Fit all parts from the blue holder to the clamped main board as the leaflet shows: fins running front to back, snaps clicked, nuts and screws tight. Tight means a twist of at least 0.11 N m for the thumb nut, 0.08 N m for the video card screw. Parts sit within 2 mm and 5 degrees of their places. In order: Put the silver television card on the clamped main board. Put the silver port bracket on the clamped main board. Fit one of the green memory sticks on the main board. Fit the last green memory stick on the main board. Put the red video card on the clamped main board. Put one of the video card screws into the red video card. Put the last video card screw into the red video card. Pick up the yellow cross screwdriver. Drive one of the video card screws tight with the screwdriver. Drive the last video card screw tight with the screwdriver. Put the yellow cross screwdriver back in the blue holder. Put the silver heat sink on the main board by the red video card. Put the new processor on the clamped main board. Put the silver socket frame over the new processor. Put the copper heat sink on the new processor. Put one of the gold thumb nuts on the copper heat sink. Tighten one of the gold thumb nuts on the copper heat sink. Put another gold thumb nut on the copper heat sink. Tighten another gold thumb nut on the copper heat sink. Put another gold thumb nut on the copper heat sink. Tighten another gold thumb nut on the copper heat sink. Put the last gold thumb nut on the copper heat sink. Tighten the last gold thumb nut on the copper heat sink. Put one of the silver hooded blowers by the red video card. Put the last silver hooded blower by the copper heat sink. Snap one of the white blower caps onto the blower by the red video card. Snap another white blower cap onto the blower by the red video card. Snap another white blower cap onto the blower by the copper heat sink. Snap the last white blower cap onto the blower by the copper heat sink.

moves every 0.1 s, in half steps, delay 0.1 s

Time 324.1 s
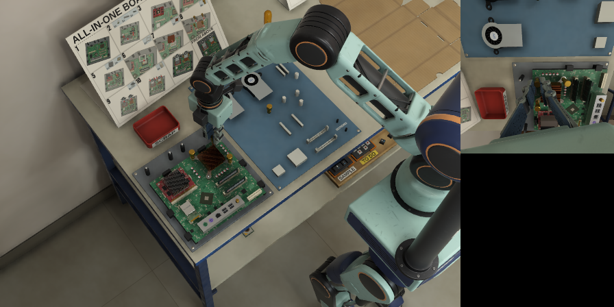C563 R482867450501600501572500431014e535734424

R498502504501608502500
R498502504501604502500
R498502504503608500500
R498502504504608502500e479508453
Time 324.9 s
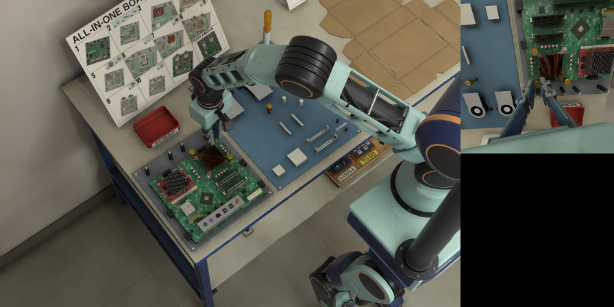C563 R482867450501600500426501432014e528736409

R496500505503606500500
R498500504504608502500
R499500506502610503500e483518458
R499500506502608503500
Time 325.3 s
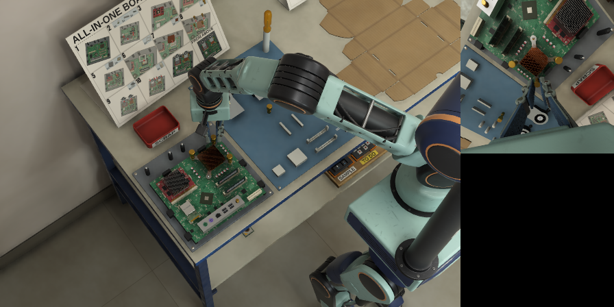C563 R482868450501600501400501506014e525739402

R498500507501608502500
R498500504504608502500
R498500504504608502500
R499500506502608503500
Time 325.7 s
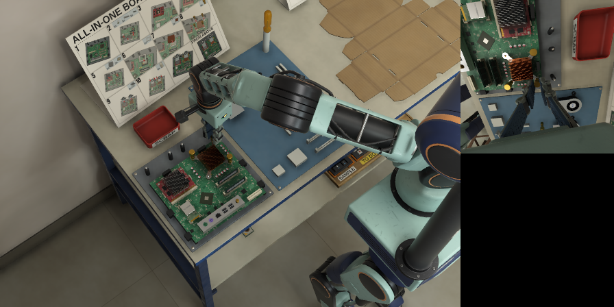C563 R482868450501600500435501576014e521743394

R499500506502608503500
R498500504504610502500e488530464
R496500505503608500500
R498500504502598503500
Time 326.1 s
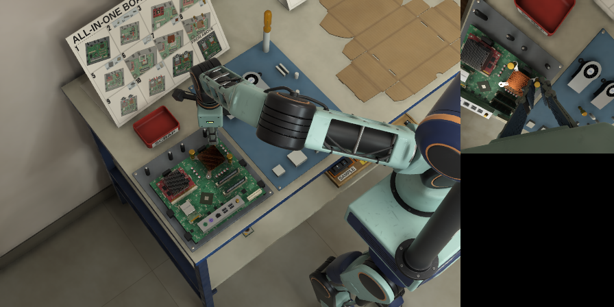C563 R482868450501600500512500599014e519748388

R498500504502564503500
R496500505503514500510
R496500505502458499508
R500500503502414499500e505484514
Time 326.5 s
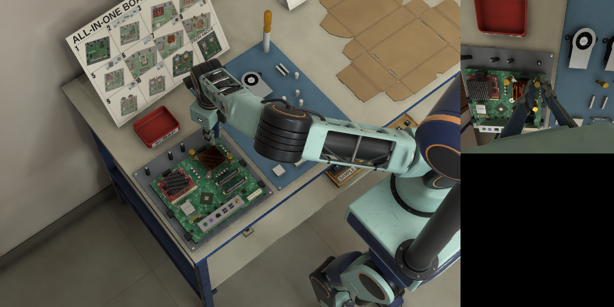C563 R482868450501600501554499584016e518751385

R500500500500396497500
R501500502500392497500
R501500502499394498500
R502498499499394498500
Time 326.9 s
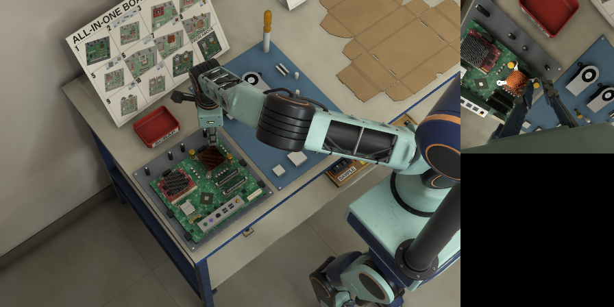C563 R481868450501600501484499599023e519747390

R500500500499392498500e511480527
R500500500500392497500
R500500500500390497500
R500500500499394498500
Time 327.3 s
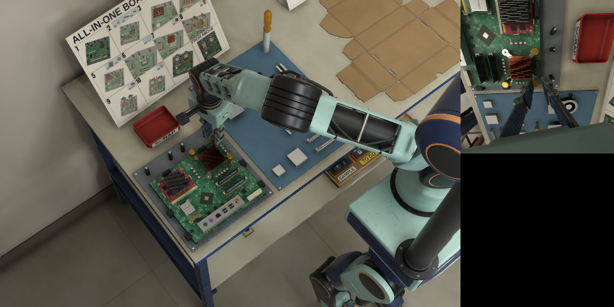C563 R482868450501600501416500555023e522742396

R500500500499392498500
R500500500499394498500
R500500500499392498500
R500500500499394498500
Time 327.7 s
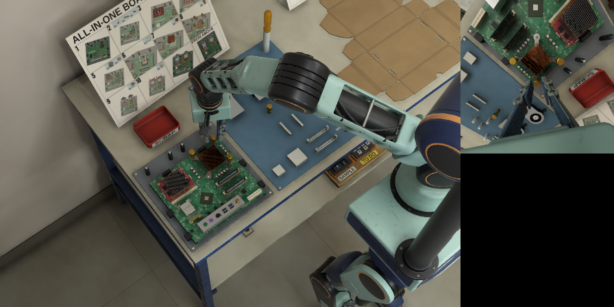C563 R481868450501600501403501476023e526738404

R500500500499390498500e513492530
R500500500500392497500
R499500498500392497500
R500500500499394498500
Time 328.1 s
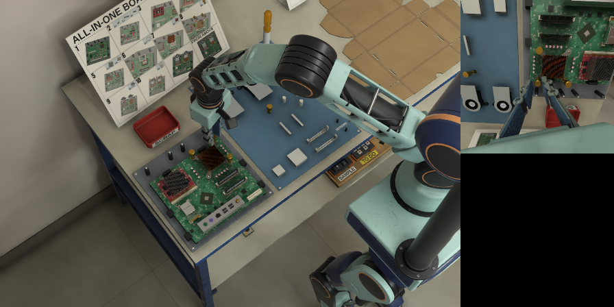C563 R482868450501600501452502413023e529736411

R500500500499394498500
R499500498499394498500
R499500498499392498500
R502500499499392498500
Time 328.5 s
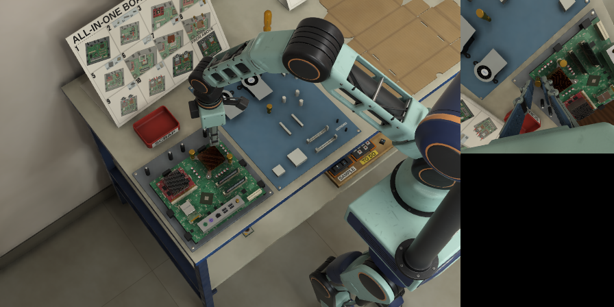C563 R481868450501600501531501405023e532734419

R502500499499394498500
R502500499499394498500e516500531
R500502500499392498500
R502502499500394500500
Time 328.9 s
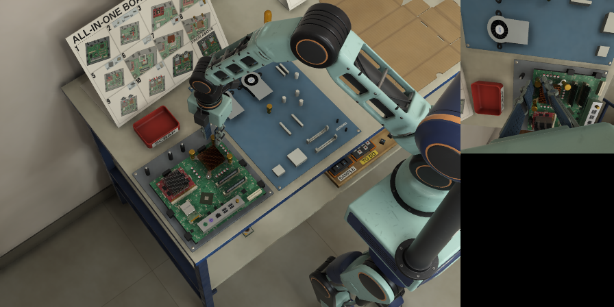C563 R481867450501600501591499459023e536734427

R502500499500394500500
R500498500499392498500
R500500500499392498500
R500502500499390498500e517510532
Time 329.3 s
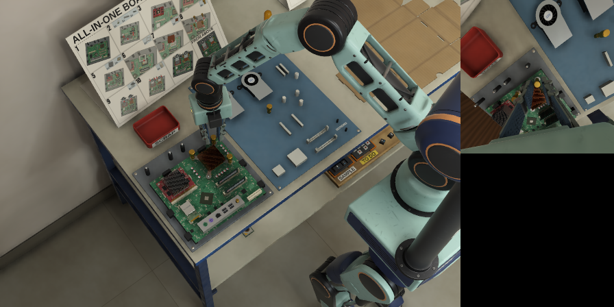C563 R482868450501600502593498537023e540735435

R502502499497392500500
R502500499497400500500
R500500500500438500500
R499500498500478500500
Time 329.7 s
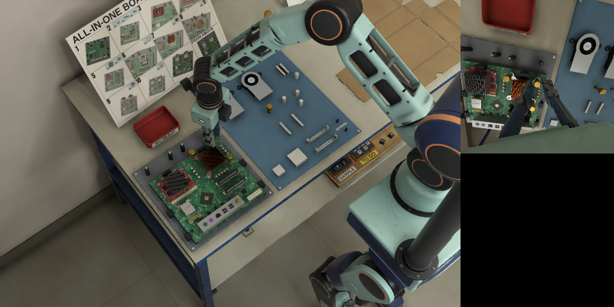C563 R482868450501600501537499593023e544738442

hold
R501500502500500500477
hold
hold
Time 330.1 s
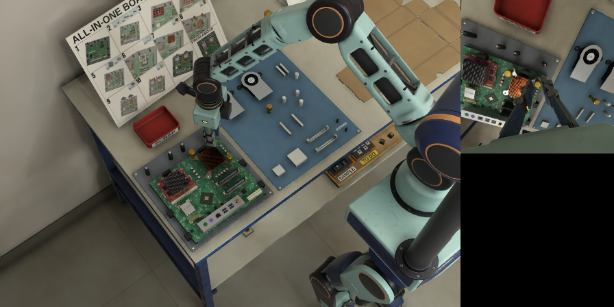C563 R482868450501600501527498596021e545738443

hold
hold
hold
hold
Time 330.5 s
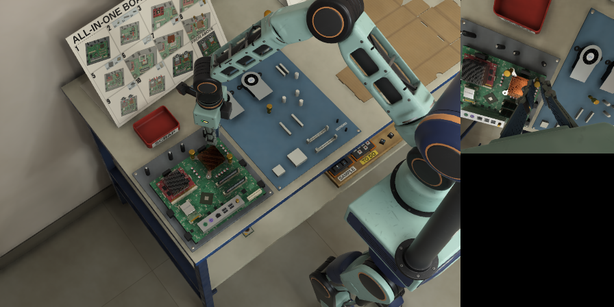C563 R482868450501600501528498596014e545738443

hold
R500500500500546500500
R500500500500592500500
R500500500501608502500
R500500500501608502500
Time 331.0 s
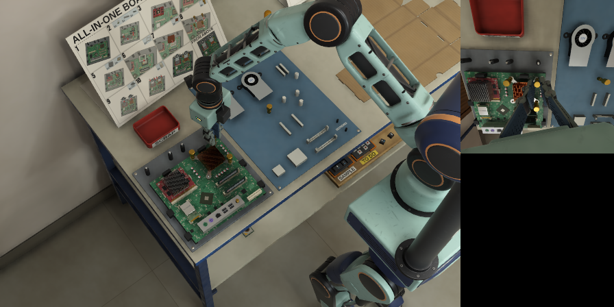C563 R482868450501600501567498574014e543737440

R498500501501606502500
R498500501501608502500
R498500501501606502500
R498500501501608502500
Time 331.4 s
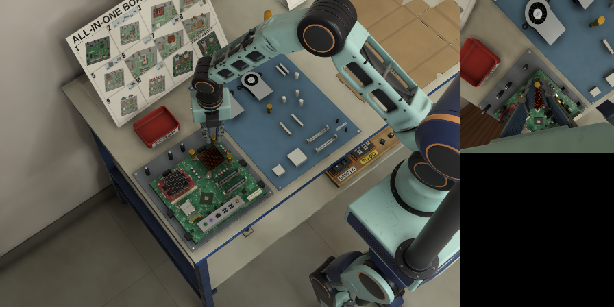C563 R482868450501600501600499502014e540735433

R498498501501608502500
R498498501503608500500
R500498503503608500500
R498498504501608502500
